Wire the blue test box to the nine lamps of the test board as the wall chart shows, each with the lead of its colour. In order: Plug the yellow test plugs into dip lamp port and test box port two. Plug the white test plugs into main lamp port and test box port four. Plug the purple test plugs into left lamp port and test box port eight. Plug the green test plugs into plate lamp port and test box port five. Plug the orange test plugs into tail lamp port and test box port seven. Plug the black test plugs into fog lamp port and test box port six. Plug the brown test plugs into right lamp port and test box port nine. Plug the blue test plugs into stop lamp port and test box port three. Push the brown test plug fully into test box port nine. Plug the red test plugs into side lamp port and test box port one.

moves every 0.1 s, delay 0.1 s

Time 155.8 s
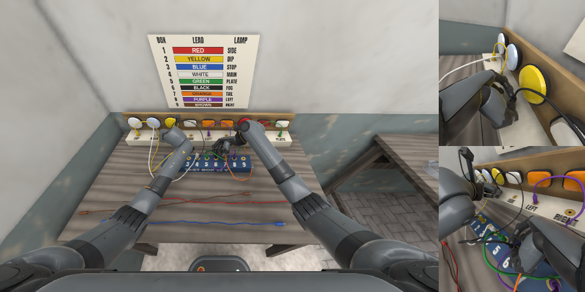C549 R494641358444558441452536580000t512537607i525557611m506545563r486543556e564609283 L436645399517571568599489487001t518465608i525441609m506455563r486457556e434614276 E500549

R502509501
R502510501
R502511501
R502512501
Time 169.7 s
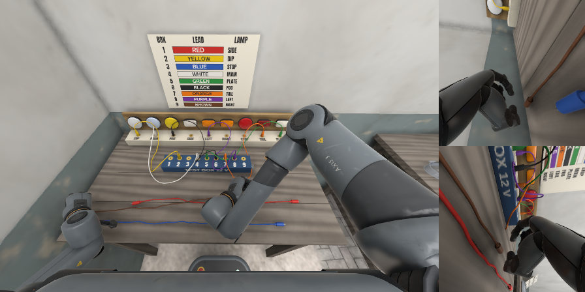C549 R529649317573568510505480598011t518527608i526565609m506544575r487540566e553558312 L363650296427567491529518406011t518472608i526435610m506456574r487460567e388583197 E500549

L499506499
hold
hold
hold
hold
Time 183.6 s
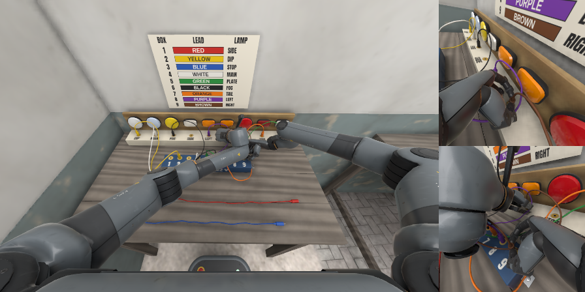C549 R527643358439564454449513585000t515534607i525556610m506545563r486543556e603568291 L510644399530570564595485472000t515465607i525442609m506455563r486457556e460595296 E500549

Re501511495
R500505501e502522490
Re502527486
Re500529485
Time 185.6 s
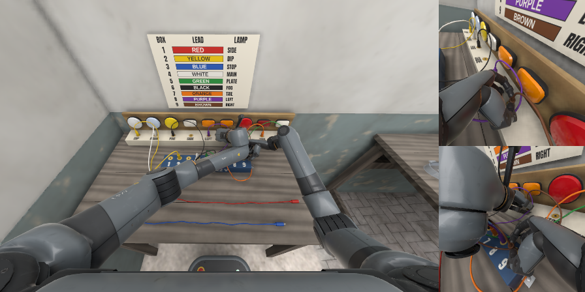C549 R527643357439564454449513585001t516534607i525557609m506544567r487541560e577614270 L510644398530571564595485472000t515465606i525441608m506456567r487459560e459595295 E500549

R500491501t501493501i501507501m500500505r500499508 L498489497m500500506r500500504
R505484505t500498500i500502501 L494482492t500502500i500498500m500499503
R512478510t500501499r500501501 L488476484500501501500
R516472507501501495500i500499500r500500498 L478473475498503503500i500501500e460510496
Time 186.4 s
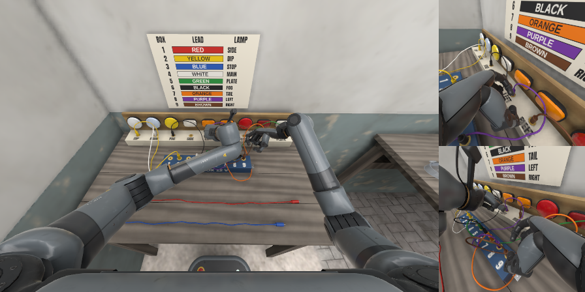C549 R536626358446575461456515589011t517527607i526566609m506544575r487540567e584610269 L495627383527577558594492467011t517473607i526435609m506456575r487460567e435600292 E500549

R509476478506506482500 L450478468491507514500e454495487
R509482476505506482500 L450480468491508514500e455492485
R508487473505506481500 L451483465491508515500e455490482
R507492471506506481500 L451487463490508515500e456487479
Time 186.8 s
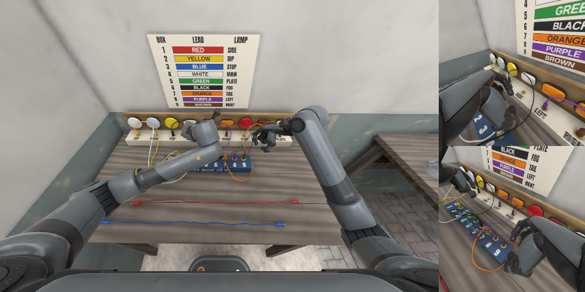C549 R541616348467590473470517594011t517527607i526566609m506544575r487540567e592609263 L473618369517587546590506457011t517473607i526435609m506456575r487460567e414599286 E500549

R507497469506506481500 L451491462489509516500e457484475
R507502468505506481500 L452495460489510517500e457482471
R507505468505506481500 L453500459489510518500e458478468
R507507469506505482500 L456504460489509517500e462475467
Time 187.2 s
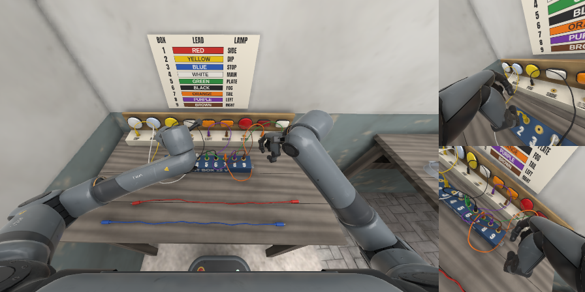C549 R545614336492598484485515598011t517527607i526566609m506544575r487540567e599608255 L451614352501595532580519443011t517473607i526435609m506456575r487460567e395592275 E500549

R505508471506504483500e487516478 L461506462490509516500e467473467
R504510473505504485500e449542469 L464507464490509516500e472471468
R503510475504505487500e439541464 L468509468491508515500e478471472
R503510477503505487500e454525466 L472510472492507513500e484479472
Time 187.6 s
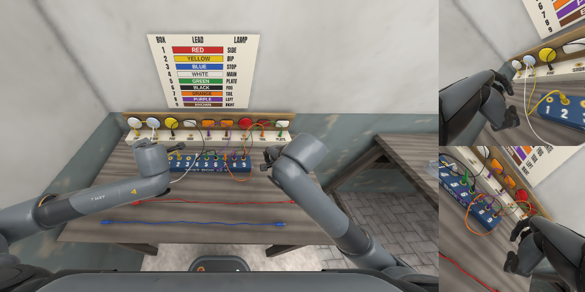C549 R548617323516599493496508600011t517527607i526566609m506544575r487540567e591615244 L432616334480596519565527429011t517473607i526435609m506456575r487460567e379580260 E500549

R504510478503504487500e472512468 L474510473492507512500e493505461
R505513477503504486500e485504466 L474512471491507513500e502528445
R505514475504504485500e492499464 L472514468491507514500e507530436
R504516473505505485500e494495459 L468517465491508516500e506513435
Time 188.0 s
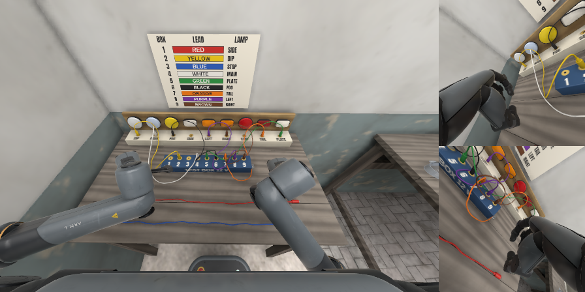C549 R551622313534594497504502600011t517527607i526566609m506544575r487540567e578622228 L419621321464593510551529419011t517473607i526435609m506456575r487460567e376580242 E500549

R505520469506506483500e491491449 L464521461490510518500e497481444
R506524465506506482500e493485446 L462525459490510518500
R507529464506506481500e505481456 L464529460490510517500
R507532468505505483500e513482471 L468532464491509515500
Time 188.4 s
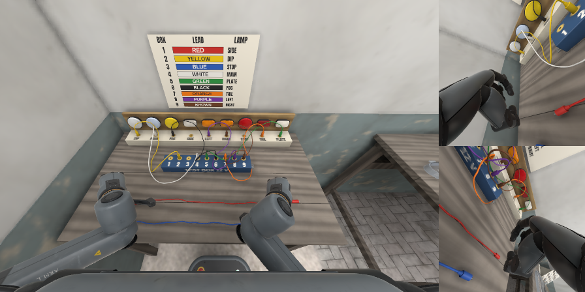C549 R554630300556583500512491599011t517527607i526566609m506544575r487540567e575618207 L403629305443582504531527409011t517473607i526435609m506456575r487460567e375574219 E500549

R507533475504504487500e511487483 L474533471492507512500
R505532482503504491500e506493491 L479532478494505510500
R503528489502502494500 L485529485496503506500
R501522494500501497500 L491525491498501503500
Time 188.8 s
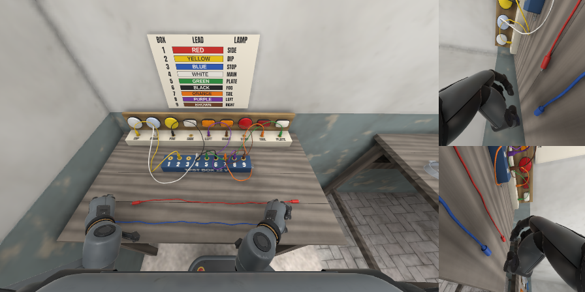C549 R557643288572569501516481597011t517527607i526566609m506544575r487540567e579612198 L390643291428569503516520403011t517473607i526435609m506456575r487460567e373563215 E500549

R501516497500501499500 L496519496
R501510499 L499512499
R500505500 L500505500
hold
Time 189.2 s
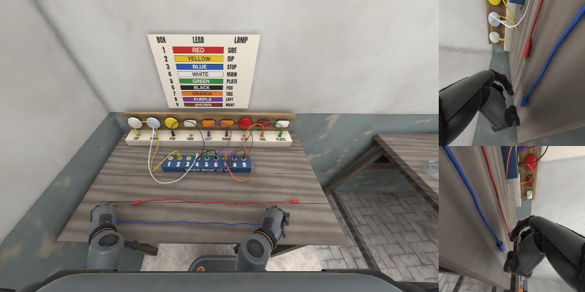C549 R558650286574567501516480597011t517527607i526566609m506544575r487540567e580611198 L388651288426567503514519403011t517473607i526435609m506456575r487460567e375568214 E500549

hold
hold
hold
R500503501t500503500i500497500 L501503500499499501500t500497500i500503500
R499506502t500504499i499495498m500500499r500500499 L502507499499498501500t501495499i500505499m500500499r500500499
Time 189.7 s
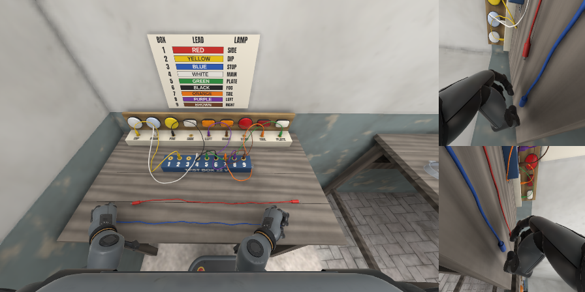C549 R557651286574567501516480597011t517527607i526565609m506544575r487540567e579612198 L388652288426567502514519403011t517473607i526435609m506456575r487460567e375568213 E500549

R499509501t500501500i500498500m500500501r500501500 L502510499500498500500t500499500i500501500m500499500r500500501
R500510500t501503499i500496498m500499500r500500499 L502512500500498500500t501497499i500503499m500500499r500500499
R500509500t501509497i499491496m500500497r500500497 L501511500t501491496i499509495m500500497r500500498
R500508500t500499500i500499500m500500499r500499500 L500509500t500501500i500501500m500501500r500500501
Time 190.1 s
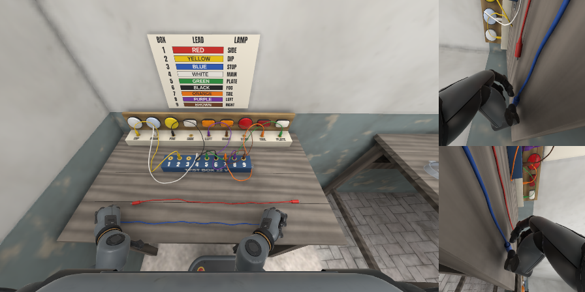C549 R557655286574567501516480597004t518531607i525561608m506544575r487540566e579612199 L389656288426567500517518403005t518469607i525439608m506456574r487460566e377575213 E500549

R500505500t499497501i500504502m500500501r500500501 L500506500t499503502i500497502m500500501r500500501
R500504500t500496502i501505503 L500505499i501495503
hold
Lt500502501i500496502
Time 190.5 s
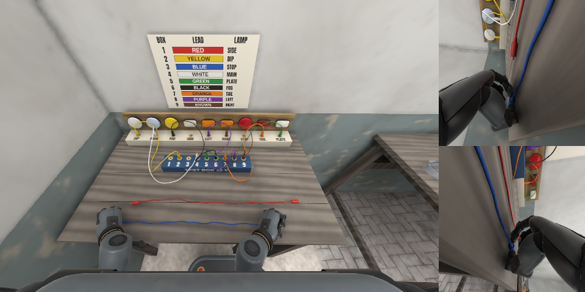C549 R557657287574567501516480597005t517530607i525561608m506544575r487540566e578613199 L389658288425567500517519403005t517469607i525439608m506456574r487460567e377577212 E500549

Ri500503501
Ri500503501 Li500496503
Rt500504500i500499501 Lt501497501i500500502
Rt500506500i499496501 Lt501495500i500503501
Rt500505500 Li500504501
Rt500503500i499495500 Lt500496500i499504501
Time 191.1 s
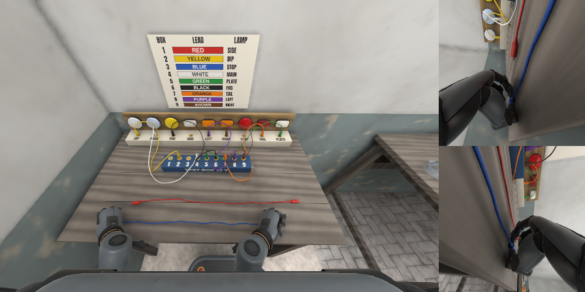C549 R557657287574567501516480597002t517534608i525561609m506544575r487540567e578613199 L389658288426567500517519403002t517467608i525440608m506456575r487460567e377577212 E500549

Rt501500499i500497499 Lt500499498i500502499
Rt501506496i499492496m500500497r500500498 Lt501493496i499506497m500500498r500500498
Rt502512493i499488492r500500497 Lt502487493i499511493m500500497r500500497
Rt502513493i499487492m500500497 Lt502487493i499513493
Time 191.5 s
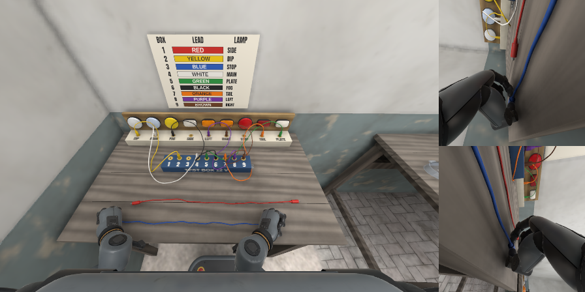C549 R557657287574567501517480597000t517535607i525559609m506544573r487540566e578613199 L389658288426567500517519403000t517465607i525441608m506456574r487460566e377577212 E500549

Rt503514493i499486492m500500497r500500497 Lt503487494m500500497r500500497
R500499499m500500497r500500497 L500500499i499514493m500500497r500500497
R499495499t503513494m500500497 L501496499m500500497
R499490500t503511495i499488493m500500497r500500497 L501491499i499514492m500500497r500500497
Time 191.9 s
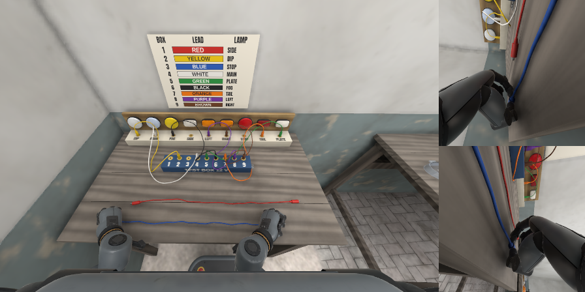C549 R557656287574567501517480597000t516535607i525559609m506544570r487540562e578612199 L389658288426567500517518403000t516465607i525441609m506456570r487460562e377577212 E500549

R498487500t503507497i500492496m500500497 L502486500t503491496i499510494m500500497
R498485500t503505498i500494497m500500497r500501497 L503484500t503495498i500506496m500500497r500500497e496489503
R498485500m500500497 L503485500m500500497r500499497e496490504
R498487500r500501498 L502488500m500500497
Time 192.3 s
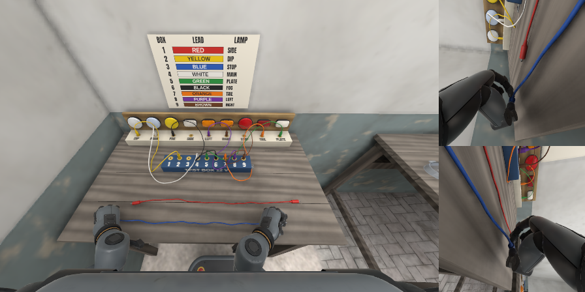C549 R556650287574567501516480597000t517535607i525559609m506544566r487541559e578612199 L390652288426567500517518403000t517465607i525441609m506456566r487460559e376573213 E500549

R498491500m500501498r500501498 L501491500m500499498r500499499
R499495500 L501495500
Lr500498499
hold
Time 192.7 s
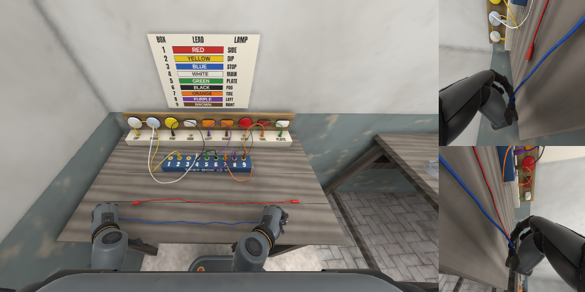C549 R555647287574567501517480597001t517535607i525559609m506545564r487542556e578612198 L391648288426567500517518403001t517465607i525441609m506455564r487458557e375570213 E500549

hold
R500495506501501502500t501508496i499491495r500501500 L503494506499501498500t501492497i499509495
R499488512503502504500t501509496 L507487512497503496500
R499480521504504506500t502510496i499490495 L511479521496505493500t502491496i499510494
R500476526505505508500 L514474526495505492500
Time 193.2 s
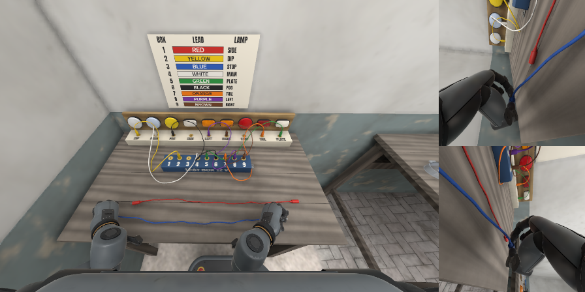C549 R555644289572569501518479596000t516535607i525559609m506545564r486543556e577613199 L392646291428569500516516403001t517465607i525441609m506455564r486457556e374568215 E500549

R500480522504504507500e491509515 L512479521496504493500e494481515
R500487515503503505500 L508487514497504495500e496484512
R500490510503502504500 L506490510498503496500
R500490509503502503500 L506490509498502496500
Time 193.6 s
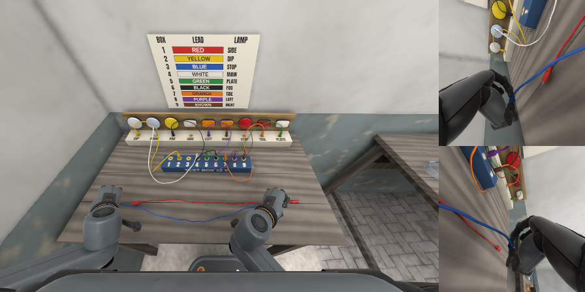C549 R555636298565576501527476593000t516535607i525559609m506545564r486543556e572618205 L397638299435576500510508401001t517465607i525441608m506455564r486457556e372560220 E500549

R500490510503502503500 L505490509498503496500
R500491511502502504500 L506490511498503496500e501504493
R500491511502502504500 L505490511498502496500e508531477
R500491510503502503500 L504490510498502496500t502490496i499511494e520559461
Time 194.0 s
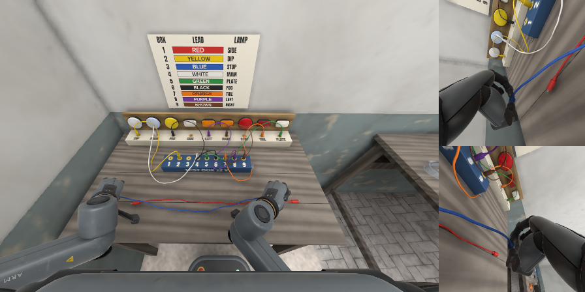C549 R555632303561580502531474591000t516535607i525559609m506545564r486543556e569620209 L399633304440580500507505400001t517465607i525441608m506455564r486457556e372558221 E500549

R500491510503502503500 L503489509498502497500t502491496i499510494e536579459
R500490512503502504500 L502489510498503497500t503489495i499512493e552585469
R501490513503503505500 L503489512498503496500t503486494i499514491e557576486
R501490515503503506500 L505490513497503495500t504484492i499516489e550559503
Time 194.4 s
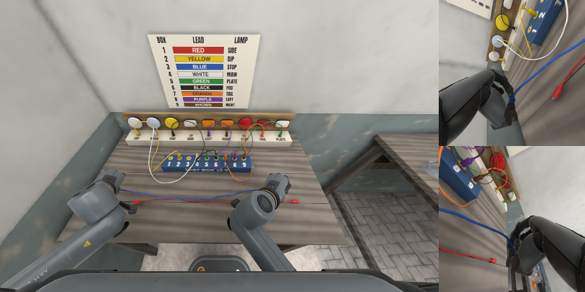C549 R555628308556583504536472589000t516535607i525559609m506545564r486543556e566622214 L401629309445583499503501400001t516465607i525441609m506455564r486457556e387589206 E500549

R501490515503503505500 L505490513497504495500t504482491i499518488e534540515
R501489514504503505500 L505490513497504495500t505480489i499519486e514522521
R500489513504503505500 L505489512497503495500t505479488i498520485
R500487517505504507500i499489494 L506487516496504493500t505482491i499518487m500500499
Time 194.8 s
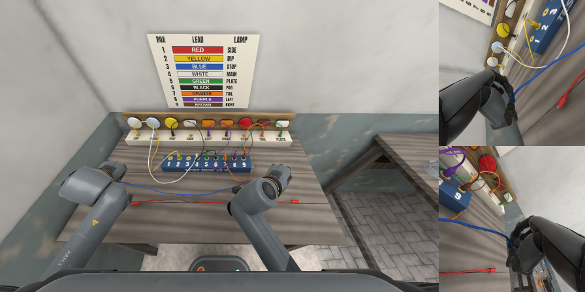C549 R555624314549587505542471586000t516535607i525559609m506545564r486543556e561624219 L404624314452588498498496400000t516465607i525441609m506455564r486457556e401608210 E500549

R502480529508507512500 L510480528492508487500t505487494i499515491m500499498r500499498
R504475540510510517500e479504543 L512474538489511483500t504490496i499512493r500500499
R504476544511511518500t503511495i499488493e489501549 L511474541489512481500t504487494i499514491e491496569
R504479542512510518500t504513494i499486491e493498544 L510478539489513480500t504485492i499516489m500501501r500500501e491488562
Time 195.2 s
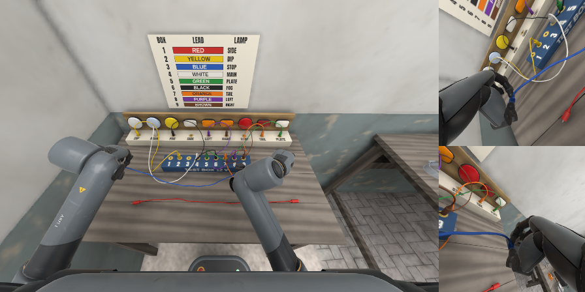C549 R555616326534593511556471577000t516535607i525559609m506545564r486543556e554626233 L408616326467594492485487402001t516465607i525441609m506454562r486456555e399611232 E500549

R505482537513510519500t504516492i499484489e498496539 L509481535489513480500t505482491i499517487r500500501e488480553
R505483534513511519500t504518490i498482487e506494535 L507483533489512480500t505480490i499519486e485472546
R506486534513511518500t505520489i499480486e511493532 L506486532489512480500t505479489i498520485e486469540
R506489535512511518500t505521488i498479485e512493527 L505489532489512479500e489468537
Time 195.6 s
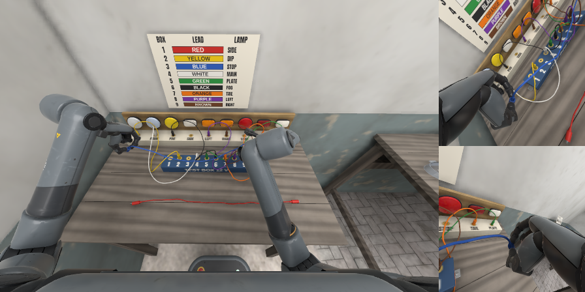C549 R556608344509596525576477561000t516535607i525559609m506545564r486543556e553624251 L413608342493597478461478411000t516465608i525441609m506455563r486457556e393602257 E500549

R506490535512511519500e512492525 L504491533489512479500e493467537
R506490534512511519500e512492522 L504491533489512480500t506480488e499465540
R506490534512511518500t507521488i499479484e512491521 L505491533489511480500e507464543
R505490533512510517500e512491519 L504492532490510481500e515465545
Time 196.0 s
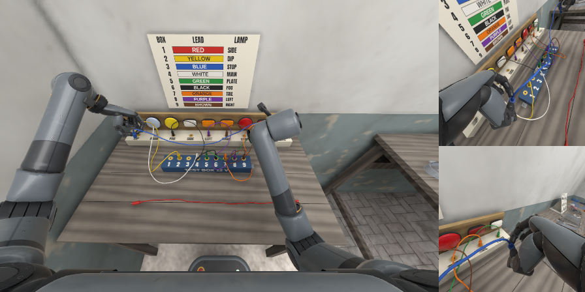C549 R558603360488590542589491544000t514536607i525558610m506545564r486543556e558621262 L417603355516590460438478425000t515464608i525441609m506455563r486457556e391587274 E500549

R504493528510508515500e510493514 L504494527492508484500e521471540
R503495523508507512500e508494511 L505496522494506488500
R501496519507507510500e508494510 L506497519495506490500
R489506516505505507500t507518490i499481486m500500499e512494507 L522508514497500493500
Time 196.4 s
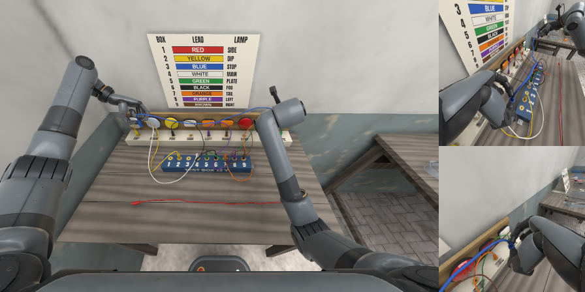C549 R559599373475578557595507532000t514536607i525558610m506545564r486543556e563617269 L419599366531578445424486437000t515464607i525441609m506455563r486457556e400573293 E500549

R474521513502504502500t506513493i499485489m500501498r500501499e511496504 L543522509499491498500
R465529511501503500500t506510496i499488492e499498504 L553531505499487500500
R462531511501503500500t505509496i499489492e496497506 L554532503500486500500
R465534513501504500500m500500501r500499500e494496509 L551534500500486500500
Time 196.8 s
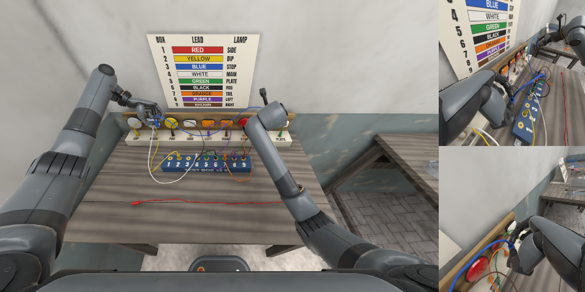C549 R549606380475574562596511525000t516535607i525558610m506546562r486544556e565616272 L435606372539574446428488431000t515464607i525441609m506455563r486457556e405579294 E500549

R470537515501506500500t503511495e495494512 L547538495500485500500
R479539516501507501500t504513494i499487491e494493512 L533539487501486499500
R489538516501508501500t504516492i499485489r500500501e493493512 L516537479501489498500t508480489i499521484
R495533512502507500500t504518491i499483488e497493510 L505532478501492499500i499520484
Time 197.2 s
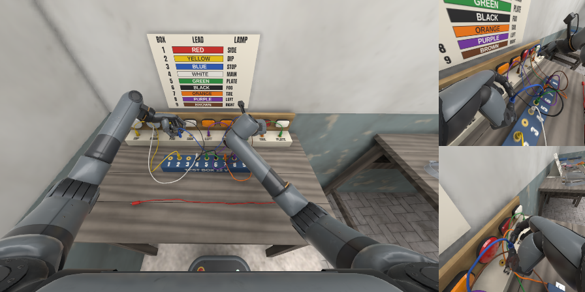C549 R537623387481573565598511517001t517535608i525558609m506546563r486543556e563613277 L455622370549574455443488418000t515464607i525441609m506455563r486457556e405595284 E500549

R499527508502505500500t504520489i498481486e499496507 L500527484500495499500t507485492i499517487
R501521504501503501500t505522487i499479484e498499503 L500521491t505489495i499513491m500499499r500500499
R501515502t505521488i499480485 L501515496500499500500t504491496i499511492
R501507501t504518490i499483489r500500499 L500507499t501489495i499510495
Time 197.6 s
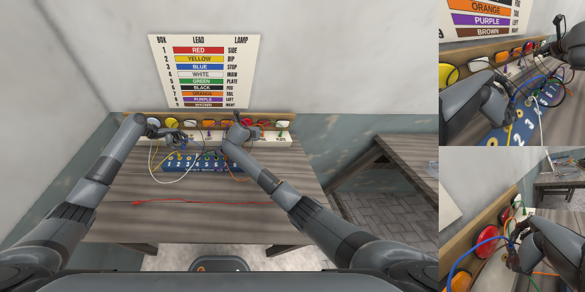C549 R536635392486572568599511509001t517535608i525558609m506546563r486543557e562611280 L457634363554574460450490414001t517465608i525441609m506455563r486457556e404602274 E500549

Rt503513493i499487492m500500499 L500503499t501487493i499512494m500501501r500500501
Rt502511495i499489494 Lt501484491i499514492
R500500500499500500500 Lt503482490i499516490
Rm500500501 Lt504480489i499518488
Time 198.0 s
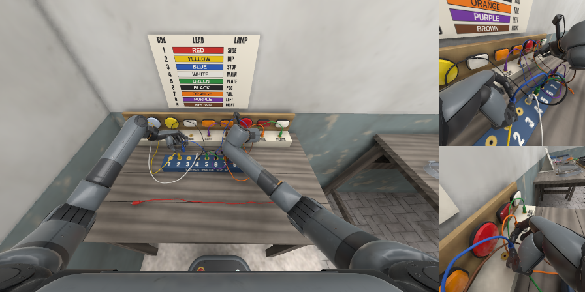C549 R536637392486572568599511509001t516535607i525558609m506546562r486543556e561611280 L457636363554574460451490414001t517465608i525442609m506455563r486457556e404603273 E500549

Lt504478487i498519486
Lt505477486i499520485
hold
hold
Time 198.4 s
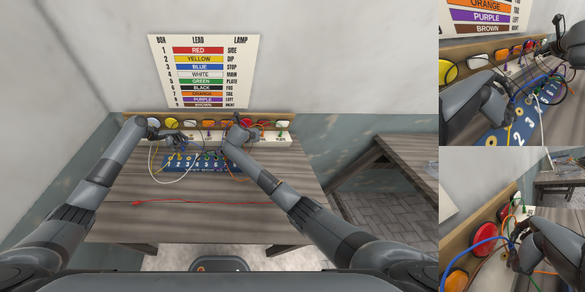C549 R536637392486572568599512509000t515535607i525558610m506546563r486543556e561611280 L457636363554574460451489414000t515465608i525442609m506455563r486457556e404603273 E500549

L504503498499500499500
R499501502 L508504494498500498500
R498501506501500501500 L510505492498501498500
R497501510502500503500 L511508492498501498500
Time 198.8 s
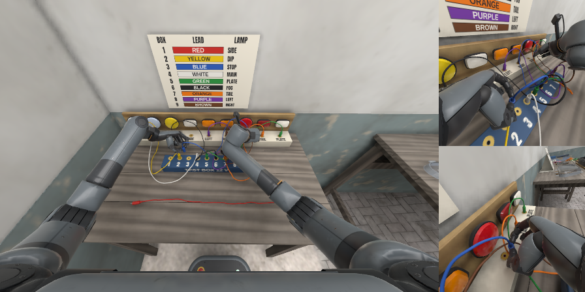C549 R536637392486572568599512509000t515535607i525558610m506546563r486543556e561611280 L458636362555573459451489414000t515465607i525442609m506455563r486457556e404604272 E500549

R496503512502500504500 L509510493
R496505512502500504500 L506511495498500499500
R498505508 L504510496
R499504504501500501500 L503508497
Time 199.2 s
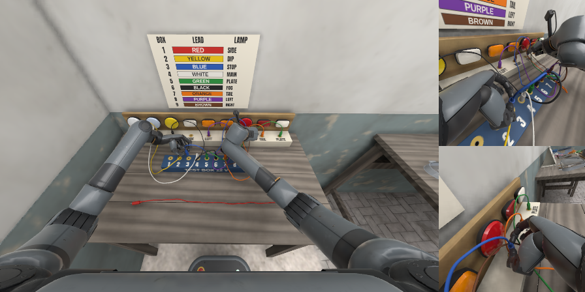C549 R534638397482570570598516509000t515535607i525558610m506546563r486543556e559610282 L462639359556571457450488414000t514464607i525442609m506455563r486457556e405605271 E500549

R500505502 L502508498
R500505501 L501508499
R500505500 L501509499
R500506500 L501510499
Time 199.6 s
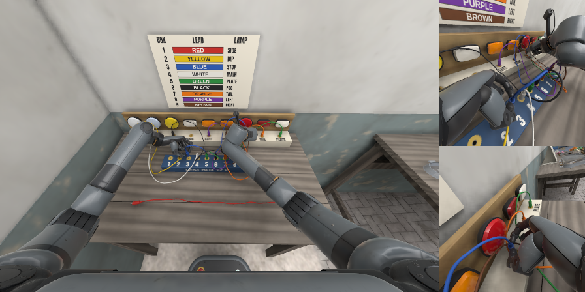C549 R533640398482569570598517509000t515535607i525558610m506546563r486543556e558610283 L462641359556571457450487414000t514464607i525442609m506455563r486457556e406606271 E500549

R500506501 L501510499
R500506501t503512494i499488493m500499500r500500501 L501509499
Rt504514493i499486491 L500508500
Rt504516492i499484490 L500508500
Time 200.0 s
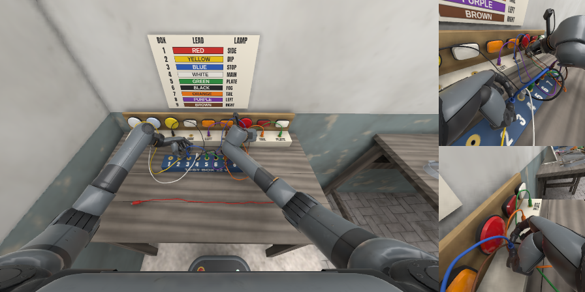C549 R533641398482568571598517509000t516535607i525558610m506545563r486543556e558610283 L462642359556571457450487414000t514464607i525442609m506455563r486457556e406606272 E500549

Rt505518490i499482488
Rt505520489i499481487
Rt505522487i498479485
hold
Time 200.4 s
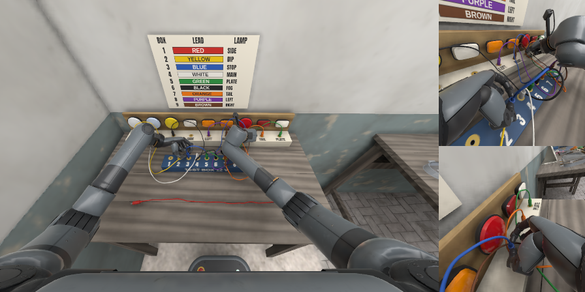C549 R533642398482568571598517509000t515535607i525558610m506545563r486543557e558610283 L462642359556571457450488414000t515464607i525442609m506455563r486457556e406606271 E500549

Rt506522487
hold
hold
hold
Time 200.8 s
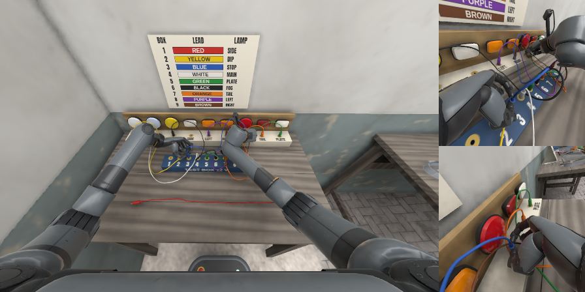C549 R533641398482568571598517509000t514536607i525558610m506545563r486543557e558610283 L462642359556571457450488414000t515464607i525442609m506455563r486457556e406606271 E500549

hold
hold
hold
hold
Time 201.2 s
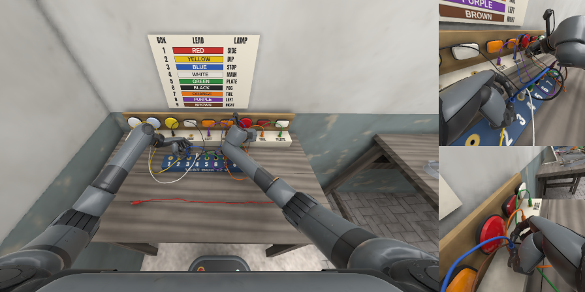C549 R533641398482568571598517509000t514536607i525558610m506545563r486543557e558610283 L462642359556571457450488414000t515464607i525442609m506455563r486457556e406606271 E500549

hold
L500505501
L500503501498501500500
L499502501494501500500
L499502501490501500500
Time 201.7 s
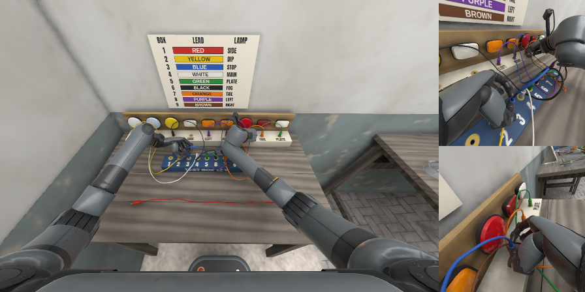C549 R533641398482568571598517509000t514536607i525558610m506545563r486543557e558610283 L462642358555571456450487415000t514464607i525442609m506455563r486457556e406606271 E500549

R501504501 L500502500492501500500
L500503500
L500504501499500500500
L500506501
